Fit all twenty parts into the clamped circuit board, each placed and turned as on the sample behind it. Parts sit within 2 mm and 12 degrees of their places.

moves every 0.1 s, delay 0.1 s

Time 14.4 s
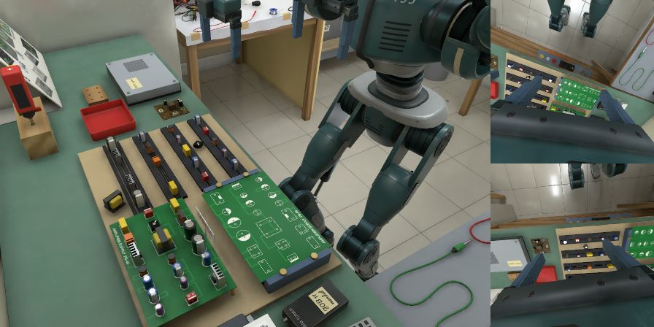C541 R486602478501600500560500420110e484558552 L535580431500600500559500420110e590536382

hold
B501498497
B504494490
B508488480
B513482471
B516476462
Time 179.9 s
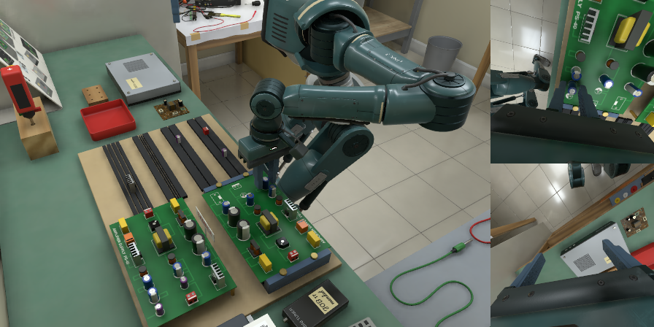C541 R448614565501600500512500401110e483569630 L510649407501600500412501452024e583587393

L499499500
L499490501
L499482501500502500500
L498483503500509500500
L496490506500517500500
L493495510500527500500e489503495
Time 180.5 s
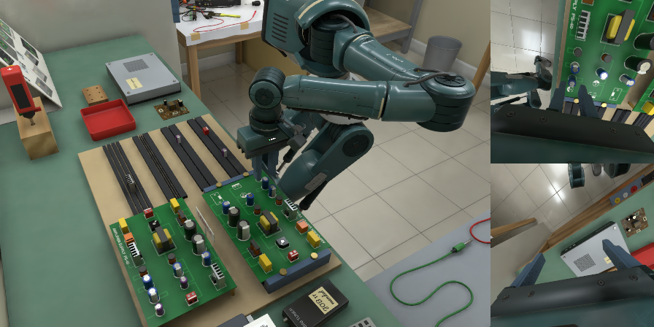C541 R448614565501600500512500401110e483569630 L509643408501600500408501460024e582587392

L492499513500534500500e486504494
L491500515500537500500e486504493
L490500515500538500500
L490500515501539500500
L490500514501539500500
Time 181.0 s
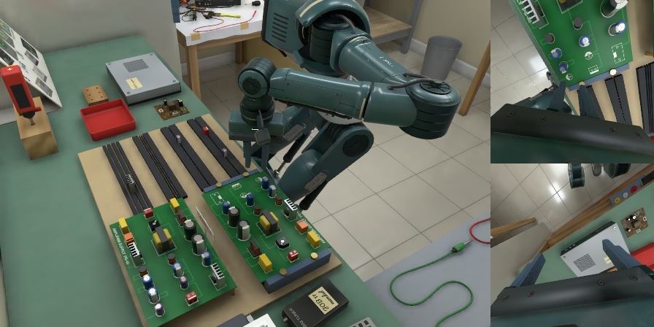C541 R448614565501600500512500401110e483568630 L505642415501600499403501523024e575589389

L490500514500538500500
L490500515500538500500
L490500515500539500500
L490500514501539501500
L490500514501539501500
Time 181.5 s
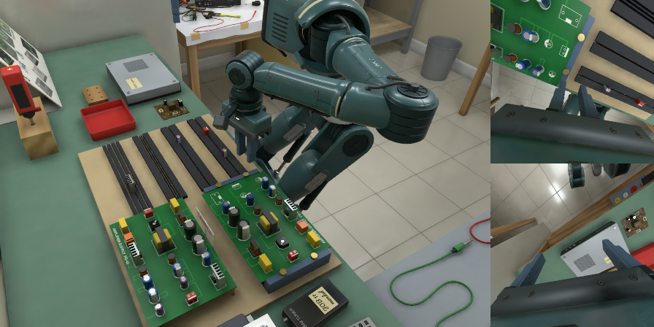C541 R448614565501600500512500401110e483568630 L500642422501600499436502577024e565589386

L490500514500538500500
L490500515500538500500
L490500515500538500500
L490500514500539501500
L490500514500539501500
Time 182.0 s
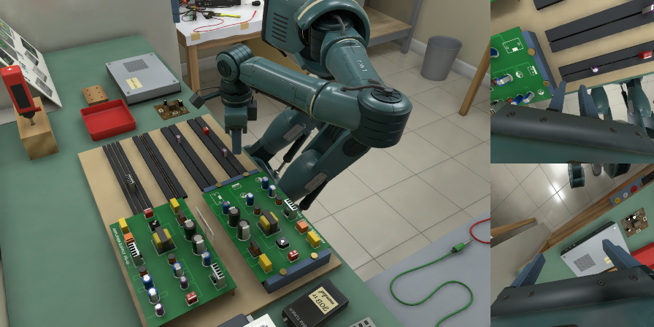C541 R448614565501600500512500401110e483568631 L494642430501600499509501600024e554589385

L490500514500538500500
L490500514500538500500
Re500500500 L490500514500538500500e479499501
L491502514500536500500e479498501
L492506511500530500500
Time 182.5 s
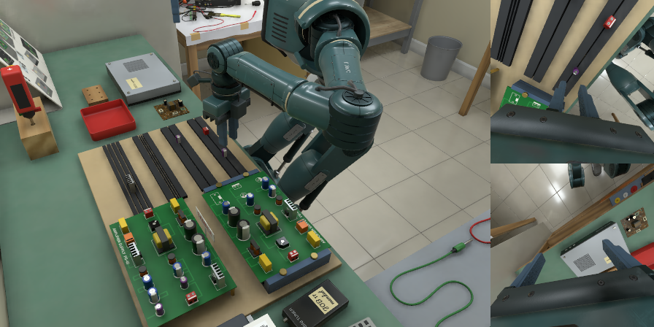C541 R448614565501600500512500401110e483568630 L489642437500600499567501575024e542590385

L494510508500523500500
L497508505500513501500
L499503502500505501500
hold
L500500500
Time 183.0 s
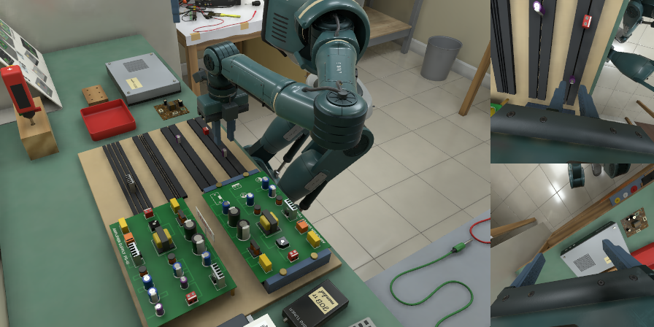C541 R448614565501600500512500401110e483568630 L486645441499600499588501547024e536591386

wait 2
L500506500
L500512500501500499500
L500517500
L500518500
L500516500
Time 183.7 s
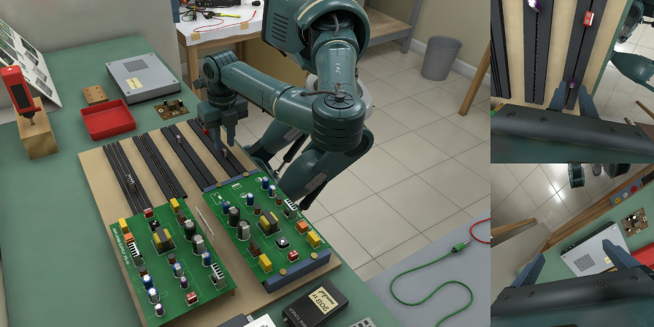C541 R448614565501600500512500401110e483569631 L486651441500600500588500547024e536592386

L500512500
L500508499
L500504500
L500501500
hold
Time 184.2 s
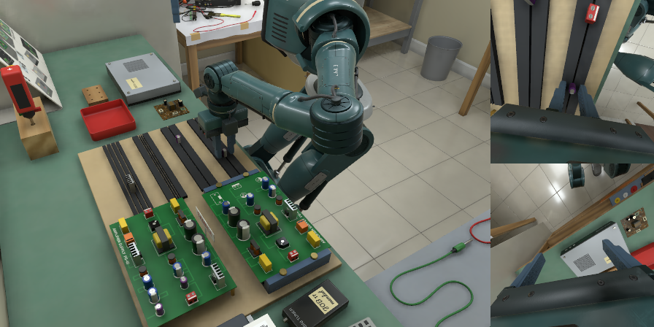C541 R448614565501600500512500401110e483569631 L486656441500600500588500547024e536593386

L500500500500500500475
hold
hold
hold
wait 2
L500493500
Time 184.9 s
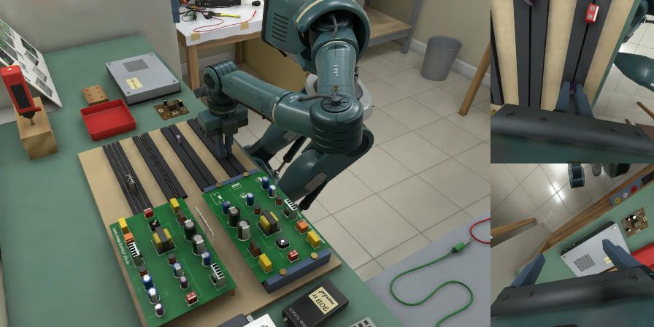C541 R448614565501600500512500401110e483569631 L486656441500600500588500547011e536593386

L501486498
L503479491
L506475480
L510477463
L514483448
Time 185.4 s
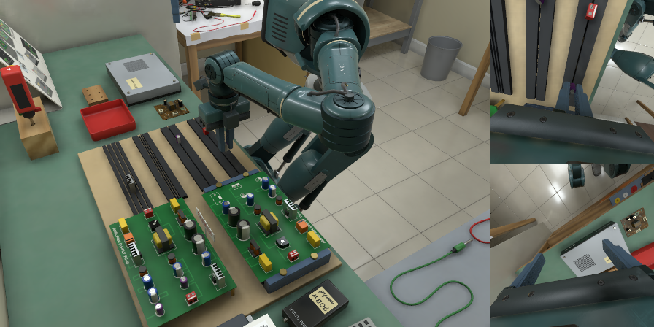C541 R448614565501600500512500401110e483569631 L488647437500600500588500547011e542591385

L517491439
L518498438
L516507445499500500500e540498508
L512512458e526501506
L507510475
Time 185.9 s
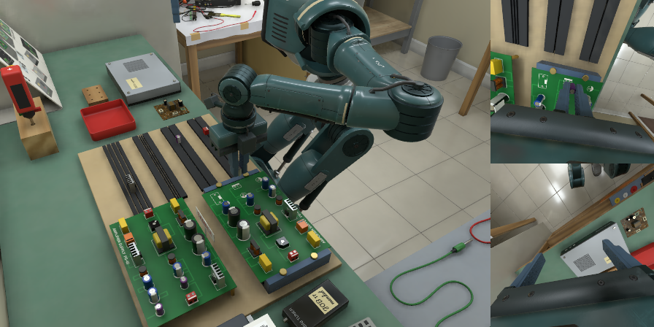C541 R448614565501600500512500401110e484569630 L496644407500600500588500547011e568588387

L503505489
hold
L500501500
hold
hold
hold
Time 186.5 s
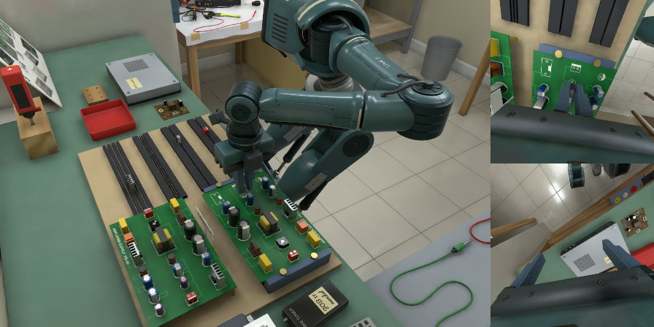C541 R448614565501600500512500401110e483569630 L498647400500600500588500547011e572588388

L500503501
L500506501
L499506500
L499504499
L499503499
L500504499
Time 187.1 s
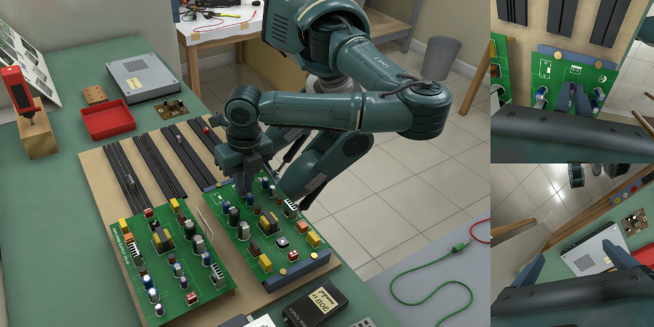C541 R448614565501600500512500401110e483569630 L498649400500600500588500547011e571588388

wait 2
L500503499
L500502498
hold
L500502498
L501502498
hold
L501500500
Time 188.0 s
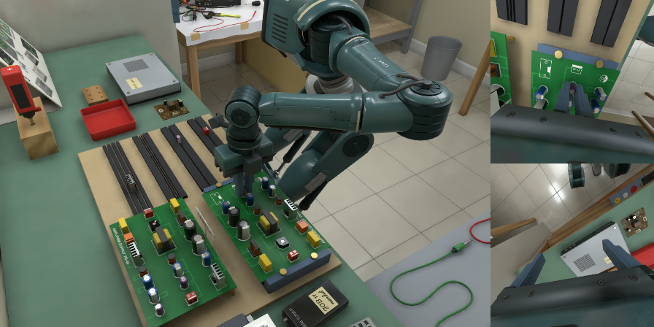C541 R448614565501600500512500401110e483569630 L498649400500600500588500547011e572588388

hold
L500500500
L499501500
hold
L500502500
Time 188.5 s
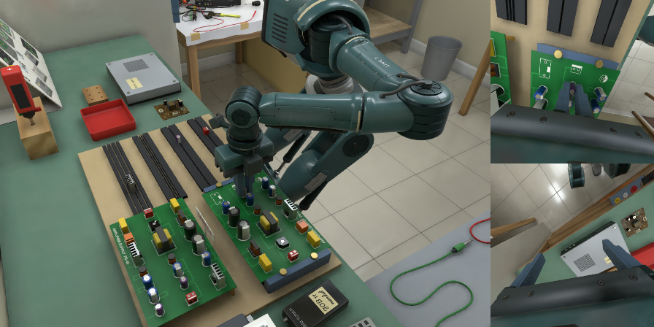C541 R448614565501600500512500401110e483569630 L498649400500600500588500547011e572588388

hold
hold
hold
L500501500
L500502500500500500510
L500502500
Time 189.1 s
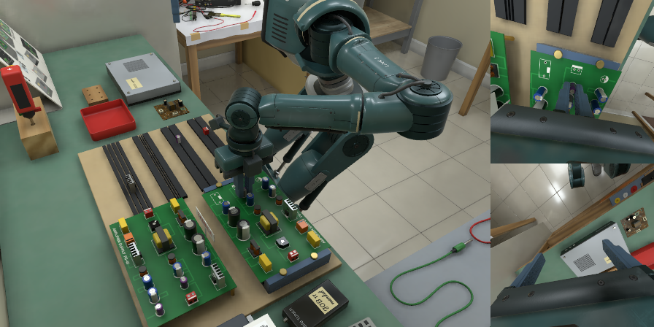C541 R448614565501600500512500401110e483569630 L498650400500600500588500547011e572588388

hold
hold
L500498500
L500489500
L498480501500500500503
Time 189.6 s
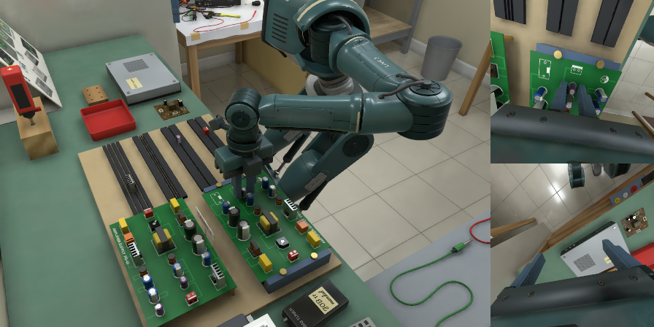C541 R448614565501600500512500401110e483569630 L498650400500600500588500547021e572588388

L491480502
L480486504
L464493506
L450498509
L441500511
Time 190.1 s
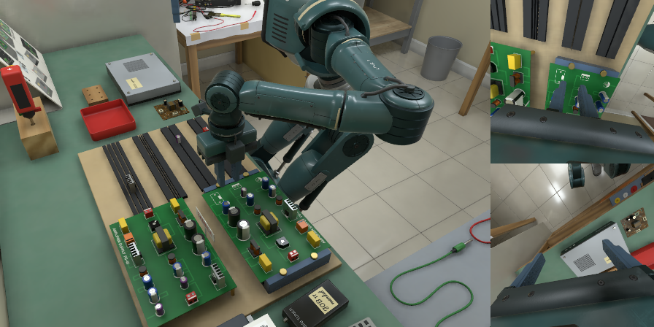C541 R448614565501600500512500401110e483569630 L487642402500600500588500547024e563589386

L438500512e435503499
L438500512e436500505
L437500511e438500511
L437501511e440501516
L439502511
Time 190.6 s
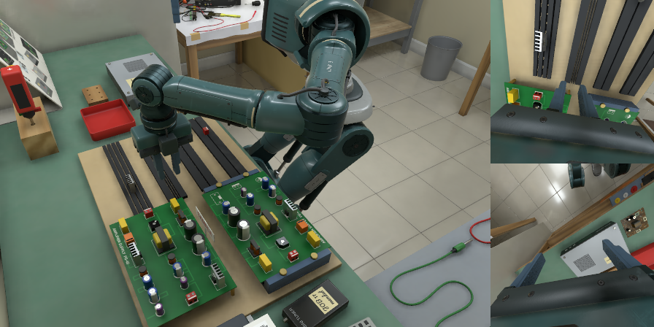C541 R448614565501600500512500401110e483568631 L454642408501600500588499547024e529591387

L449506509
L462510507
L479508503
L491503500
hold
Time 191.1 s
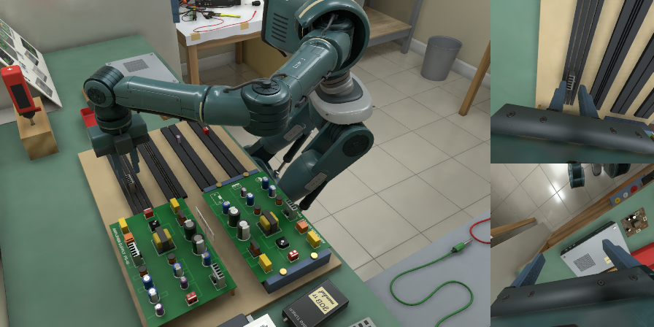C541 R448614565501600500512500401110e483569630 L434645412501600500588499547024e507592397

hold
L500501500
hold
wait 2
L500504499
L500508499500499501500
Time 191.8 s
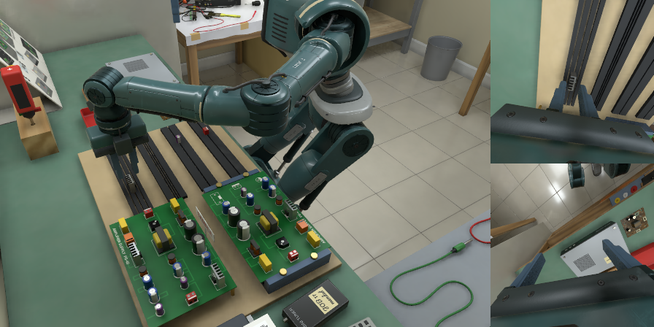C541 R448614565501600500512500401110e483569630 L433646412500600500588500547024e507592397

L500512499
L501513500
L500512500500499500500
L500509500
L500506500
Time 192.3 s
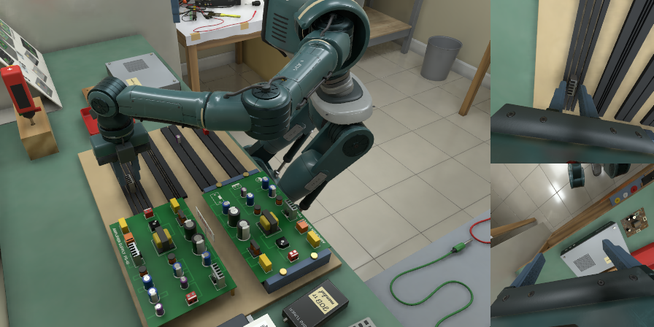C541 R448614565501600500512500401110e483569630 L434651412499600500588501548024e507594397

hold
hold
L500500501500500500476
hold
hold
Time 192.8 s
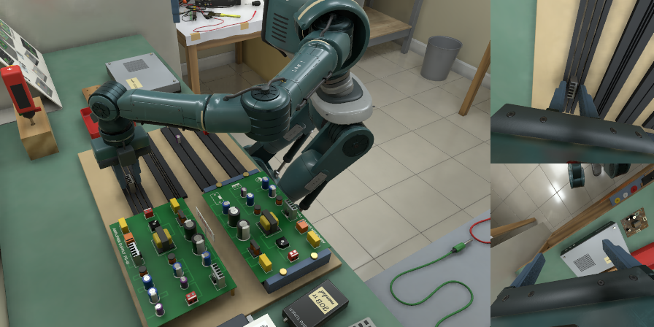C541 R448614565501600500512500401110e483569630 L434653412499600500587501549024e507595397

hold
hold
hold
L500493500
L501486499
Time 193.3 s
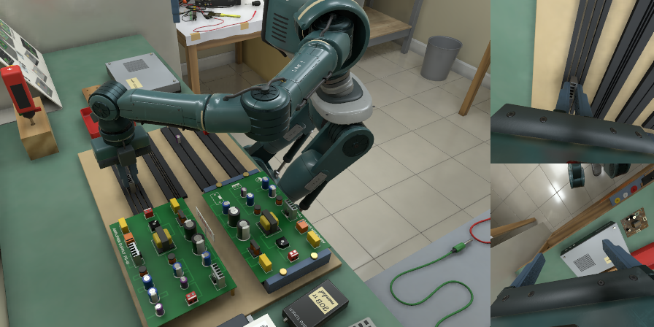C541 R448614565501600500512500401110e483569630 L434653412500600500587501549010e507595397

L508480497
L518475495
L533468490
L547464486500501500500
L557473484
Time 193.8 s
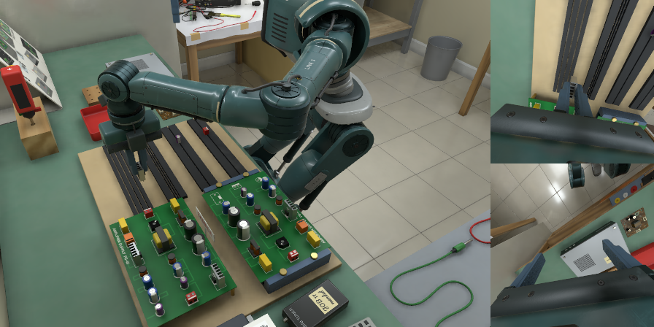C541 R448614565501600500512500401110e483569630 L441641410499600499587501549010e514591393

L561487483
L562499483
L560508484501501498500
L551519486
L539527489
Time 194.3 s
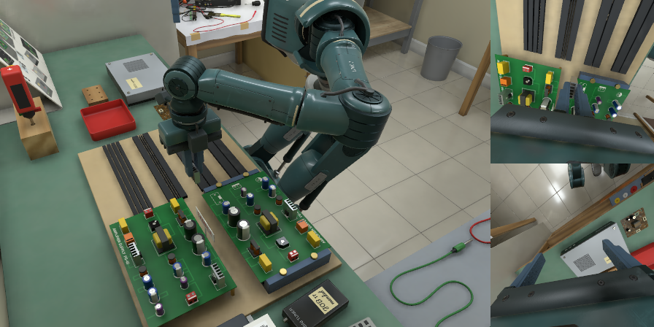C541 R448614565501600500512500401110e483569630 L472635401499600500588501547010e545589385

L522522494
L509512498
L502505500
hold
L500501500
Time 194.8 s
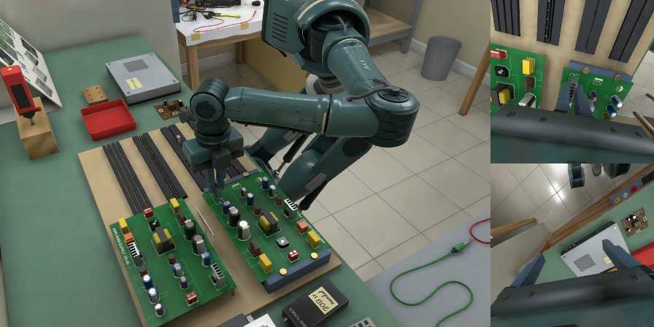C541 R448614565501600500512500401110e483569631 L483644398500600500588500547010e557589385

hold
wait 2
L500502499
L500505499
L500505499
L500504499
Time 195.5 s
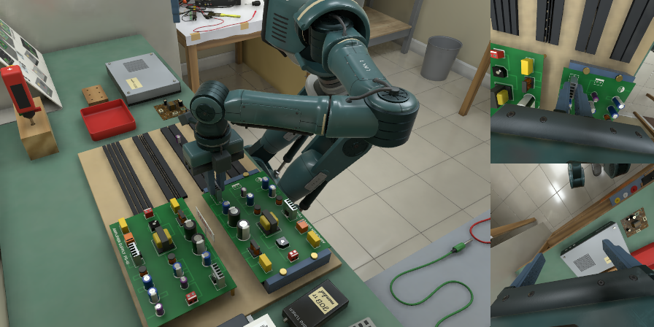C541 R448614565501600500512500401110e483569630 L483645398500600500588500547010e557589385

L500503499
L500503500
hold
hold
hold
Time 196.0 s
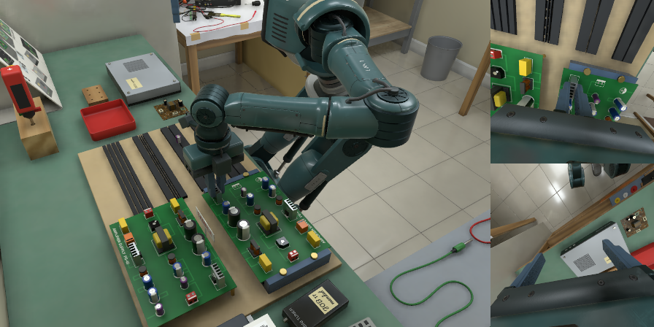C541 R448614565501600500512500401110e483569630 L483647398500600500588500547010e557589385

L500501500
L500502500500500501510
hold
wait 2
L500499500
L500490500
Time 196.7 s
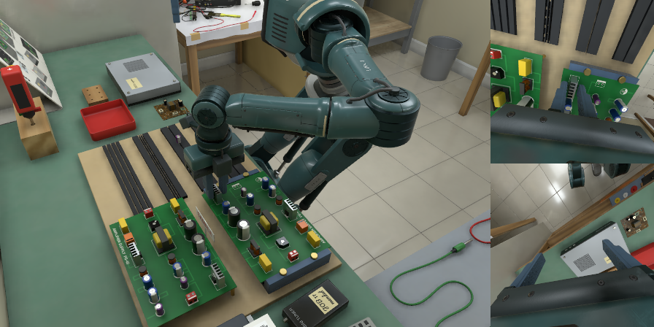C541 R448614565501600500512500401110e483569630 L483647398499600500588501547020e557589385

L499482501500501500505
L497482506500505500500
L494488513499511499500
L488494525499520499500
L482498536500528500500
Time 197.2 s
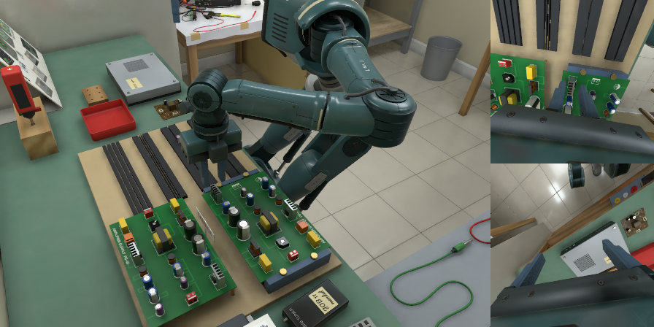C541 R448614565501600500512500401110e483569630 L482640402500600499593500537025e555589385

L479500544500533500500
Re500499500 L478500547500536500500e459499502
L478500548500538500500
L477500547500538500500
L478501547500537500500
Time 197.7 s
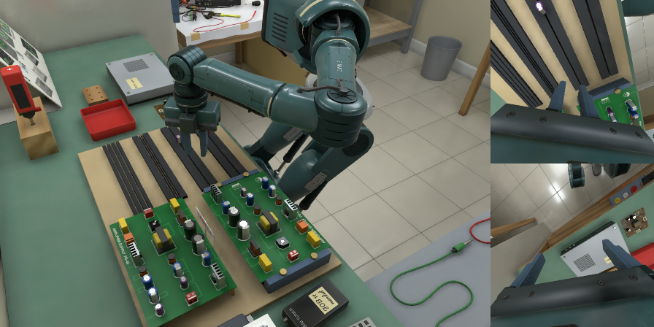C541 R448614565501600500512500401110e483568630 L471640423500600499598500480025e536590386

L477501548500537500500
L477502547500536500500e453500518
L478505545500535500500e456499521
L483510537501529500500
L488515527501521500500
